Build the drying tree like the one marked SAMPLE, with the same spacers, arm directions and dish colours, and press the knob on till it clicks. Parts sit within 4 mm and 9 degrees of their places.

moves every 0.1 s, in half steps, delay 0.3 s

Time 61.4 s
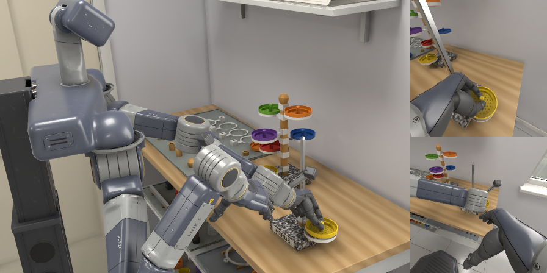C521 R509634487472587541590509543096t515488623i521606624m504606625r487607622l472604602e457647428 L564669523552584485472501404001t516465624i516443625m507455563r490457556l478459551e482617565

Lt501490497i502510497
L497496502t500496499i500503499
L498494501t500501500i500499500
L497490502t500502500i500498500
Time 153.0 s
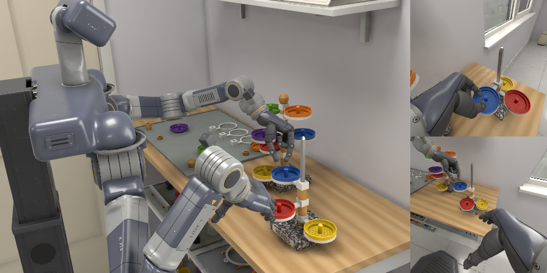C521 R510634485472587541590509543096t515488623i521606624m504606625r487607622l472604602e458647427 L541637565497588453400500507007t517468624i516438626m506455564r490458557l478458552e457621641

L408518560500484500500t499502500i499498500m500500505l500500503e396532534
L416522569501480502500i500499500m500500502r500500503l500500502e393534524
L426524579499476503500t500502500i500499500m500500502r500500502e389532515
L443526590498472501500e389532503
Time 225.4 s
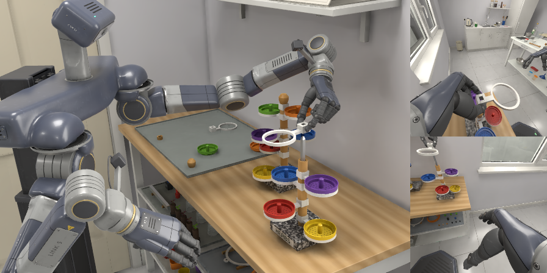C521 R471634457498587549599509490096t515488623i521606624m504606625r487607622l472604602e396647435 L557605540445579473456500590009t515471624i515438626m507455563r490458556l478459551e514601607

L497534502
L497542502e496524509
L498550504e496526509
L498552504e497528507
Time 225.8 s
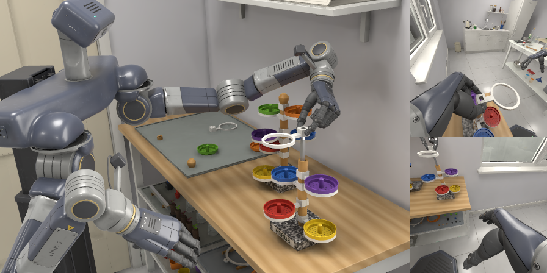C521 R471634457498587549599509490096t515488623i521606624m504606625r487607622l472604602e396647435 L557610540441575471457502590009t515471624i515438626m507455563r490458556l478459551e513606607

L499552503
L499540503
L498528504
L498514504
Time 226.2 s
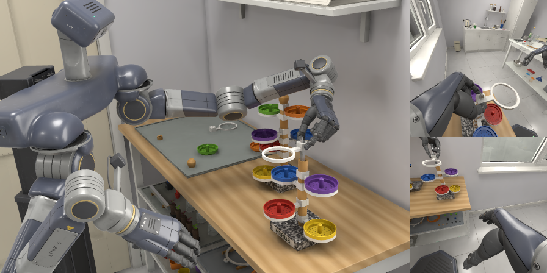C521 R471634457498587549599509490096t515488623i521606624m504606625r487607622l472604602e396647435 L557621540441575471457502590009t516471624i515438626m507455563r490458556l478459551e512613609

hold
hold
Lt501491498i502510497
L499498503t500501500i500501500
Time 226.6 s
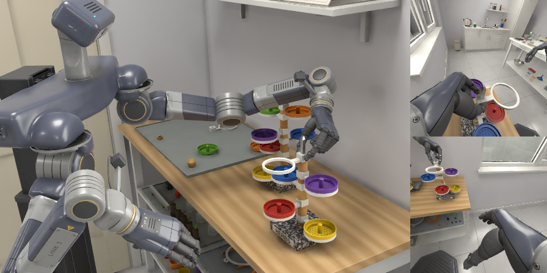C521 R471634457498587549599509490096t515488623i521606624m504606625r487607622l472604602e396647435 L557626540441575470457502590009t516471624i515438626m507455563r490458556l478459551e512615610

L499496503t500502500i500499500
L500492504t499503500i499498500
L517480513t500503500i500497500
L531470523499498498500t500499500i500501500
L515468543503488493500t500504500i500494499m500500502r500501502l500501501
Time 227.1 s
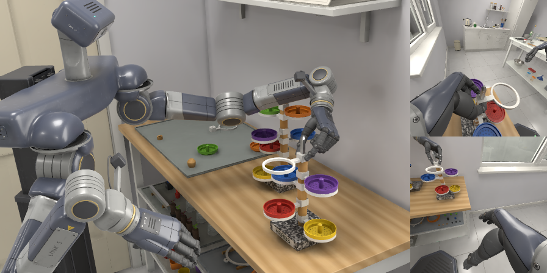C521 R471634457498587549599509490096t515488623i521606624m504606625r487607622l472604602e396647435 L557625540441575471457502590012t516473624i515435626m507455563r490458556l478459551e512614609

L486474561508478490500t500501500i500497499m500501503r500501504l500501503
L458484566509474488500t499501500m499501507r500503505l501503504e461538600
L441494560509472488500t499498500i500503500m499501510r500501508l501501507e449544600
L433498556510470489500t500496499i501504499m499500507e443542590
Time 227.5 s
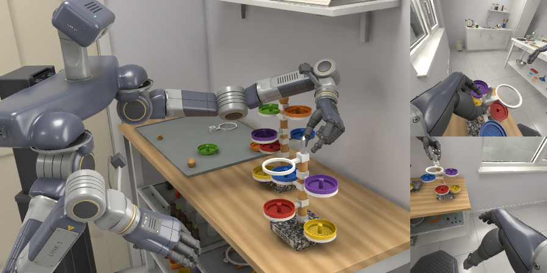C521 R471634457498587549599509490096t515488623i521606624m504606625r487607622l472604602e396647435 L561620547445577469452501588017t516475624i515432626m507456564r490458557l478459552e511612615

L432498554510470489500t500499500i500501500m500499504e439536580
L432496547509470492500t500497499i500503499l500500501e440526570
L435492540510468494500t501491498i501509498m500500499r500500498l500500499
L448488530507472496500t501485496i502516496m500500497r500500497l500500497
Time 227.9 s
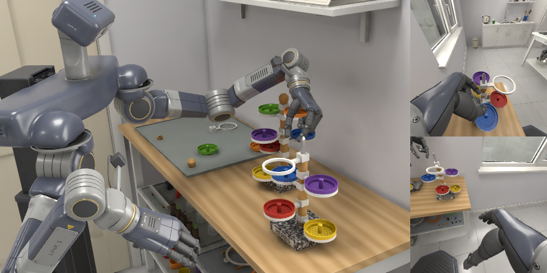C521 R471634457498587549599509490096t515488623i521606624m504606625r487607622l472604602e396647435 L550619560460584464434501575013t515473624i516434625m506457573r490460565l479461559e498621636

L461486517503478498500t501485496i502515496m500500497r500500497l501500497
L478490507502486499500t499507502i498492502m500500502r500500502l500500502
Lm500500502r500500502l500500502
Li498489503m500500502r500500502
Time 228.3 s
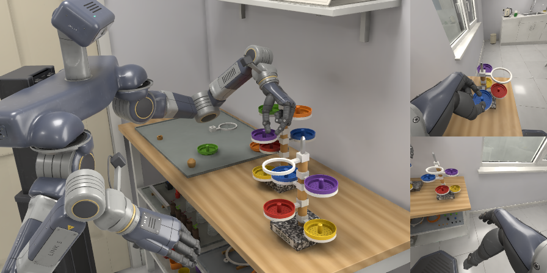C521 R471634457498587549599509490096t515488623i521606624m504606625r487607622l472604602e396647435 L538617568473588461418500558000t516462621i517445622m506456572r490460564l478461557e488623646

Lm500500501r500500501l500500501
hold
B500499505
B500496516
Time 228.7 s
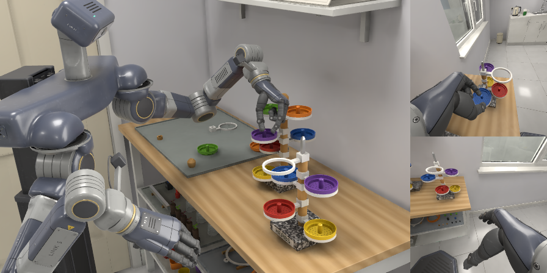C521 R471634457498587549599509490096t515488623i521606624m504606625r487607622l472604602e396647435 L537617568475588460416500554011t515471624i515435625m506456574r490460565l478461559e488623646

B501493531
B502489544
B502487555
B502485564
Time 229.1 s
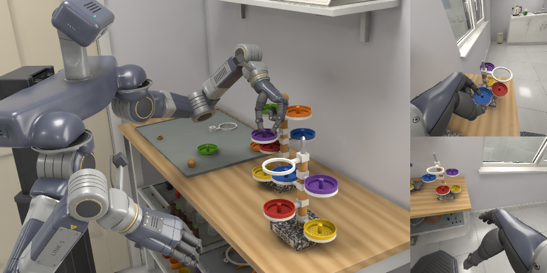C521 R473634459496587549599509493096t515488623i521606624m504606625r487607622l472604602e401647433 L536617571476588460415500552012t515472624i515435625m506456574r490460566l478461559e483623648

B502484570
B503483572
B503483572
B503484569
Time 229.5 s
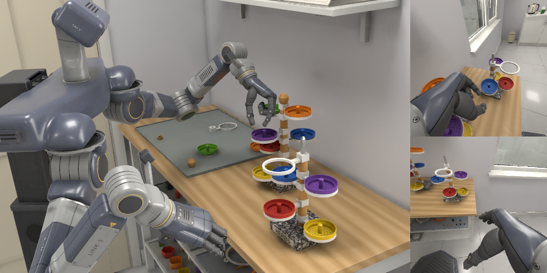C521 R488634465488587548599509510096t515488623i521606624m504606625r487607622l472604602e422647427 L529617587483588456407500536012t515472624i515435625m506456574r490460566l478461559e462623654

B502485562
B502487553
B501490542
B501494528
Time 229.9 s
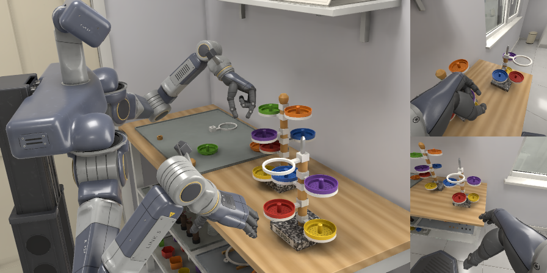C521 R503634476478587544595509531096t515488623i521606624m504606625r487607622l472604602e446647425 L518617604493588454401500515012t515472624i515435625m506456574r490460566l478461559e439623656

B500497513
hold
hold
L491508515500496500500
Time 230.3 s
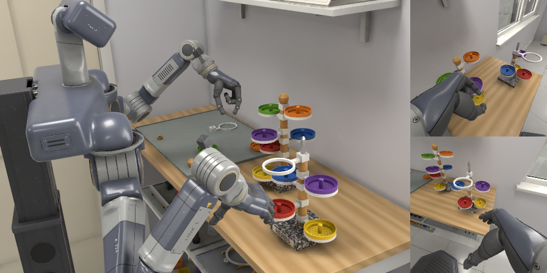C521 R510634483473587541590509542096t515488623i521606624m504606625r487607622l472604602e457647426 L510617612498588453400500504012t515472624i515435625m506456574r490460566l478461559e428623655

L486520535500492500500
L479536558500486500500
L474546575500482500500
L471552586500480500500e442538489
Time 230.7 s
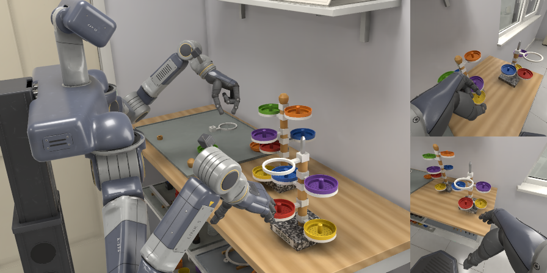C521 R510634483473587541591509542096t515488623i521606624m504606625r487607622l472604602e457647426 L509618614499588453400500502012t515472624i515435625m506456574r490460566l478461559e425625654

L469554590500480500500e442534486
L469554590500478500500e447534483
L471554589500478500500e455532481
L471554589502478499500e461528479
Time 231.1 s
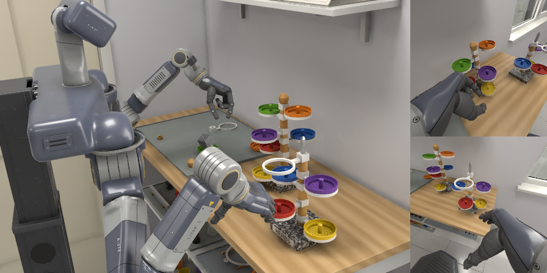C521 R510634484473587541591509542096t515488623i521606624m504606625r487607622l472604602e457647426 L504628631505588453401500489012t515472624i515435625m506456574r490460566l478461559e413634652

L471554589503478501500e467524481
L469556590501480502500e472522482
L469556590500480500500e476518484
L471554589502478499500
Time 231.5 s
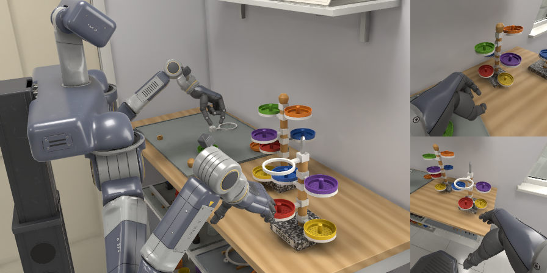C521 R510634484473587541591509542096t515488623i521606624m504606625r487607622l472604602e457647426 L498640651513588455404501473012t515472624i515435625m506456574r490460566l478461559e404640648

L469554587503478501500
L469554587501478502500
L471552586500478500500
L475546577500480500500e496500500
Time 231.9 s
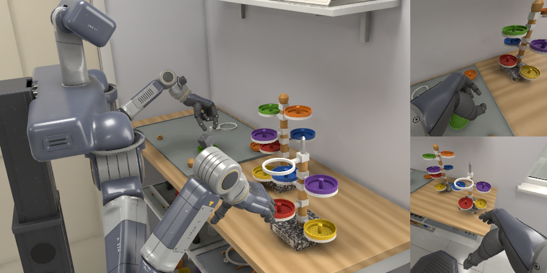C521 R510634484473587541591509542096t515488623i521606624m504606625r487607622l472604602e457647426 L492653671520588457409500458012t515472624i515435625m506456574r490460566l478461559e400644644

L478538563502484499500e497496502
L485524540502490499500
L491512520
L495504508501498502500
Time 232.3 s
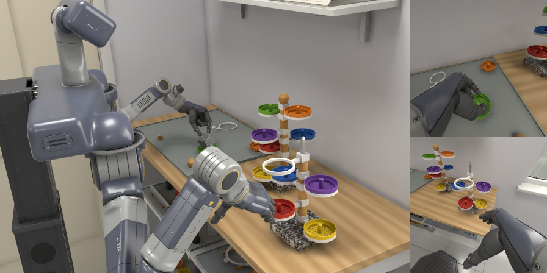C521 R510634484473587541591509542096t515488623i521606624m504606625r487607622l472604602e457647426 L487664689526588460417499445012t515472624i515435625m506456574r490460566l478461559e399644644

L498500504
hold
L499498498502498499500
L499498498
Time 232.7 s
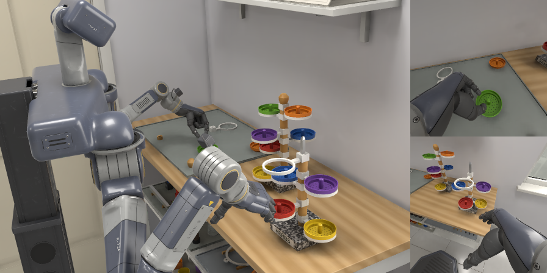C521 R510634484473587541591509542096t515488623i521606624m504606625r487607622l472604602e457647426 L485667693527588461419500442012t515472624i515435625m506456574r490460566l478461559e400644644

L499498498500500500500
L499498498
L501500497
L505514490
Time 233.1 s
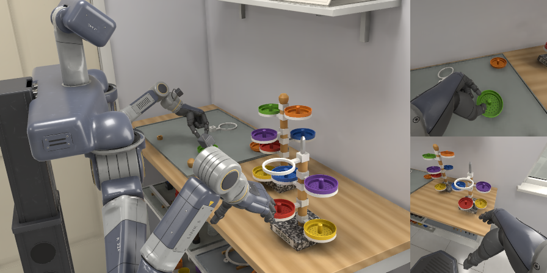C521 R510634484473587541591509542096t515488623i521606624m504606625r487607622l472604602e457647426 L485667694528588462419500441012t515472624i515435625m506456574r490460566l478461559e400644644

L514528482500502500500
L516534481
L514536484500502500500t500496500i500504500
L509534488t500495500i501505500
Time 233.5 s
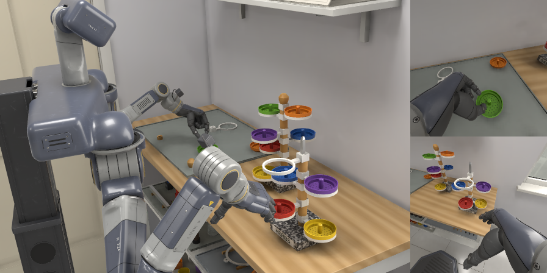C521 R510634484473587541591509542096t515488623i521606624m504606625r487607622l472604602e457647426 L486669693527588462419500441012t515472624i515435625m506456574r490460566l478461559e400646643

L504528491i501505500
L500514496t500496500i501505500
L499504498t500497500i500505500
Lt500497500i500505500
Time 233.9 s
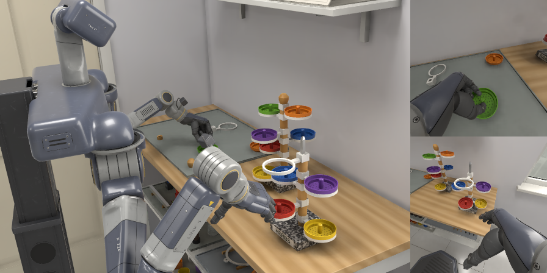C521 R510634484473587541591509542096t515488623i521606624m504606625r487607622l472604602e457647426 L489677690527588461418500443006t515468624i516438626m506456574r490460566l478461559e402649640

Lt500499500i500503499
Lt500493498i501508497m500500498r500500498l501500499
L497496499t501488496i502512495m500500497r500500497l501500497
L497472499t501486495i502513495m500500497
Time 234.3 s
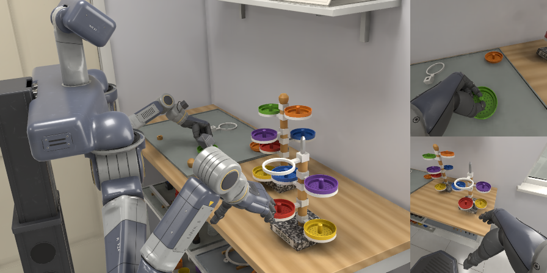C521 R510634484473587541591509542096t515488623i521606624m504606625r487607622l472604602e457647426 L490678689527588462418500442002t515466624i516442626m506456574r490460566l478461559e402650640

L500442496t501486495i502514495m500500497r500500497l501500497e493480516
L509424473500498500500m500500497r500500497e488482515
L517420447500494500500t502486496m500500497l501499498e489492505
L525424426500490500500t503487496m500500497r500500497l500500498e492500498
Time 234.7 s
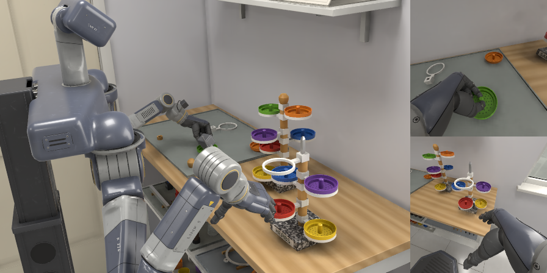C521 R510634484473587541591509542096t515488623i521606624m504606625r487607622l472604602e457647426 L490674689527588462418500442000t515465624i516444625m506456571r490460563l479461557e401648641

L528430417500488500500e496500498
L529436414499488498500m500500497r500499497l500500498e504498502
L529436414499488498500e511492510
L532436414500488500500m500500497r500499498l500499498e519484516
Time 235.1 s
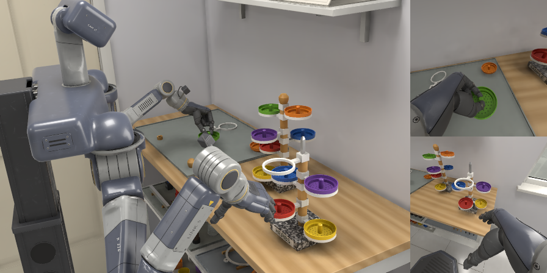C521 R510634484473587541591509542096t515488623i521606624m504606625r487607622l472604602e457647426 L494658677529589464422500438000t514465624i516444625m506456568r490460560l479460554e399647642

L532436414498490501500e531476523
L533438413497490499500e539472525
L535440412499490498500m500499498r499499499l500499499e548466529
L537442411500492500500e558462530
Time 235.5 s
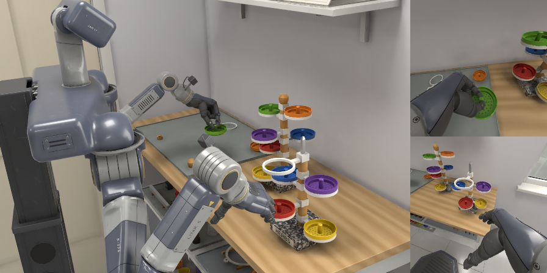C521 R510634484473587541591509542096t515488623i521606624m504606625r487607622l472604602e457647426 L501644659532589467428500431000t515465624i516444625m507456565r490459557l479460552e403644645

L538446410500494500500e571454527
L541448411e579450521
L544452411497498499500e587448514
L546454410e593446506
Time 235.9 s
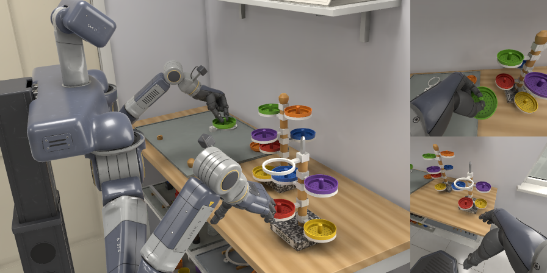C521 R510634484473587541591509542096t515488623i521606624m504606625r487607622l472604602e457647426 L509632640534588469432500426001t515465624i516444625m507455563r490458556l478459551e416635651

L547456409e597444496
L546460408500502500500
L542466405500506500500
L539470403500512500500e583458470
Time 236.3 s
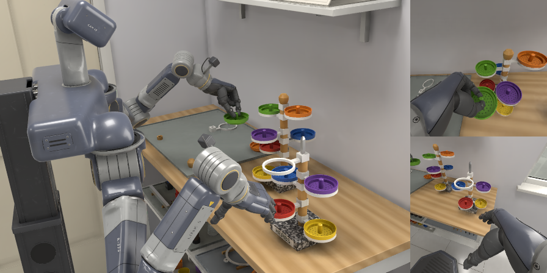C521 R510634484473587541591509542096t515488623i521606624m504606625r487607622l472604602e457647426 L519621620535588468433500425001t515465624i516444625m507455562r490458556l478459551e436623653

L535474401500516500500e575460465
L528480398499520498500e567470461
L523486396499524498500e561480458
L519492394499528498500e555486456
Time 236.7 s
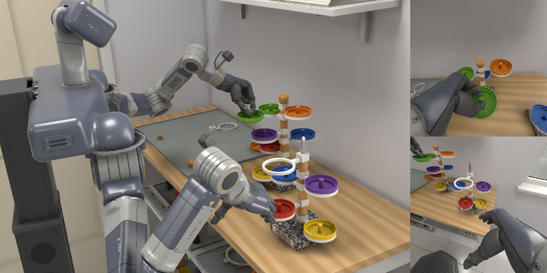C521 R510634483473587541591509542096t515488623i521606624m504606625r487607622l472604602e457647426 L529614599533588467429500430001t515465624i516444625m507455562r490458556l478459551e455613646

L516496393500532500500
L512500394500534500500
L509502393499536498500
L509504393499538498500e539496450
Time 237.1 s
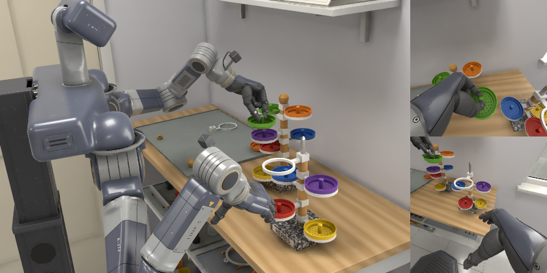C521 R510634483473587541591509542096t515488623i521606624m504606625r487607622l472604602e457647426 L534612576526588461417500444001t515465624i516444625m507455562r490458556l478459551e467610637

L510504395499536498500e536494452
L508502399499534498500e533494451
L507502409500532500500
L504500431500524500500
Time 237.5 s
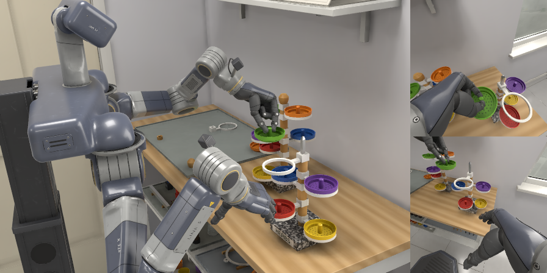C521 R510634483473587541591509542096t515488623i521606624m504606625r487607622l472604602e457647426 L537613552514588455405500469001t515465624i516444625m507455562r490458556l478459551e476609626

L501500457499514498500
L500498481499508498500
L500498496
L497498499
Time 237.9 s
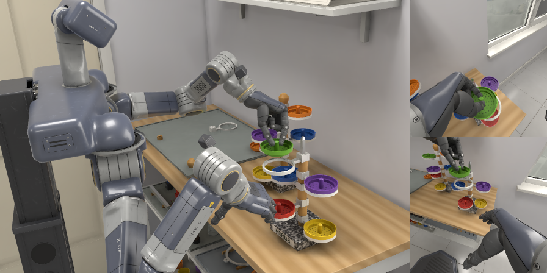C521 R510634483473587541591509542096t515488623i521606624m504606625r487607622l472604602e457647426 L538613534505589454401500489001t515465624i516444625m507455562r490458556l478459551e481608617

hold
hold
L497516502
L497530502
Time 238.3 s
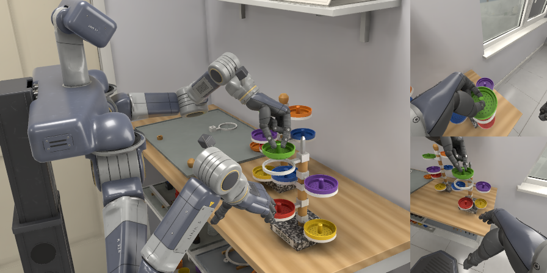C521 R510634483473587541591509542096t515488623i521606624m504606625r487607622l472604602e457647426 L539613532504588453400500492001t515465624i516444625m507455562r490458556l478459551e482609616

L497532502
L497530502
L497524502
L496520500
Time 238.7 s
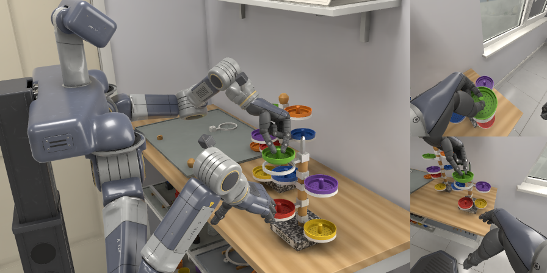C521 R510634483473587541591509542096t515488623i521606624m504606625r487607622l472604602e457647426 L539619532504588453400500492001t515465624i516444625m507455562r490458556l478459551e481612616

hold
hold
hold
Lt503490497i502510496r500499500
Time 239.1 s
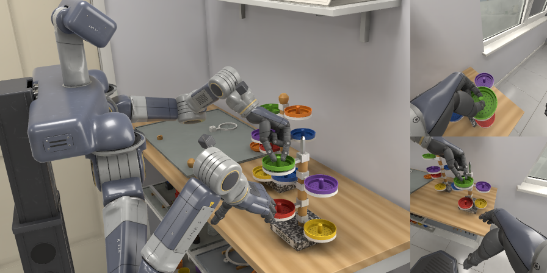C521 R510634483473587541591509542096t515488623i521606624m504606625r487607622l472604602e457647426 L539623532504588453400500491001t515465624i516443625m507455562r490458556l478459551e480615617

Lt501497499i501504499
L498498501t500501500i500499500r500501500
L497492502t500502500i500498500r500501500e501490502
L492472514t500503500i499497500e500480507
L488454533t500500499i500501500e494476520
L474464564500496500500t500504500i499495500m500500501l500500501e479490541
L460488591500492500500m500500502r500502503l500501503e460514560
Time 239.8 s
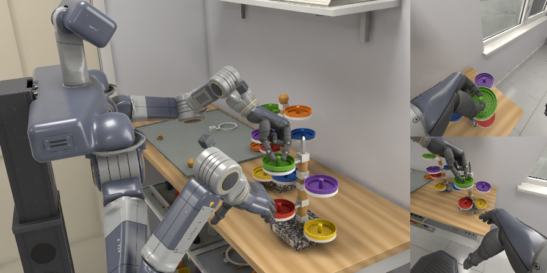C521 R510634483473587541591509542096t515488623i521606624m504606625r487607622l472604602e457647426 L538620533504588453400500491004t515467624i516440626m507455562r490459556l478459551e480613618

L453506602500490500500t500504501i499494500m500501507r500501506e446528569
L451514603500490500500t500503501m500501504r500501505l501502506e436534571
L452516601500490500500m500501507l500500504e430534565
L452516601500490500500i500499499r500500502l500500503e424536559
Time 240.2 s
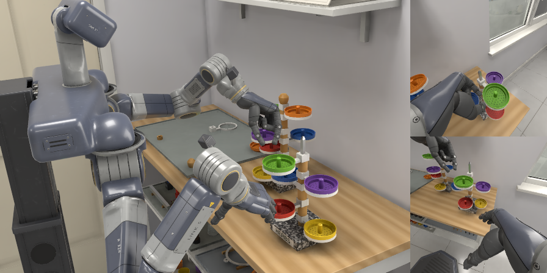C521 R510634483473587541591509542096t515488623i521606624m504606625r487607622l472604602e457647426 L531617550507588454401500486010t515471624i515436626m507455565r490460559l478460553e472615630

L452516601500490500500m499500505r500500502l500500502e418536553
L452514601501490502500t500501500i500499500r500500502
L452514601499490503500m500500502r500500502
L452516601500490500500r500500502l501500501
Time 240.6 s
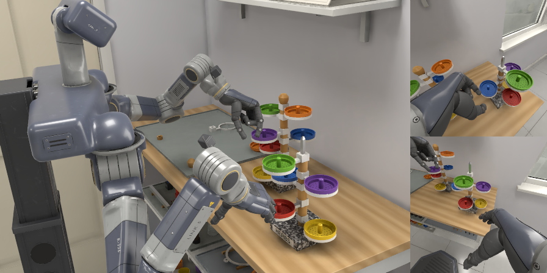C521 R510634483473587541591509542096t515488623i521606624m504606625r487607622l472604602e457647426 L521620572511588454402501478013t514473625i515433625m507457572r490460563l478460558e455623643

L452516601500490500500m500500501e407538520
L452516601501490502500t501501500e408532515
L452514601501490502500e414530506
L452514598500490500500i500499500e418532497
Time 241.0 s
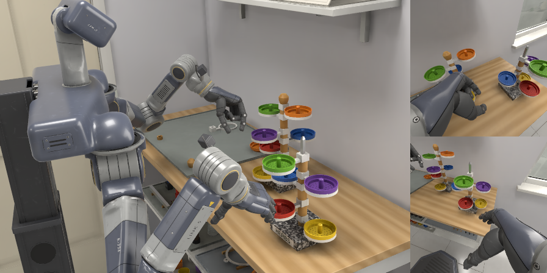C521 R510634483473587541591509542096t515488623i521606624m504606625r487607622l472604602e457647426 L511624594514588455404500471014t514473625i515432626m506457574r490460565l479461559e435632649

L454516600500490500500e424530491
L452516601501490502500t500501500e430526487
L452516601501490502500e438522484
L454516600500490500500e443518484
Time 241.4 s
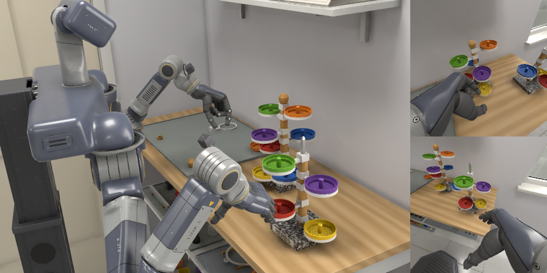C521 R510634483473587541591509542096t515488623i521606624m504606625r487607622l472604602e457647426 L501627616518588456407500463015t515474625i515432626m506457574r490460566l479461559e417639649

L452516598500490500500
L452514598500490500500t500501500i500499500
L454514600500490500500
L454516600503490501500e468498494
